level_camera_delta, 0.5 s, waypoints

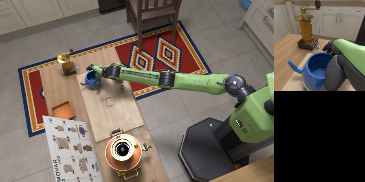R -287 1189 678, -51 83 -24, -42 0 91, 96, tips 15 -28 114, 21 121 114, 4 121 116, -12 122 112. Camera 1249, -1 89 45, 100 1 0

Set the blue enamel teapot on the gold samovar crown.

R498509499500499500500t500502502i500497502m500498502r500498501
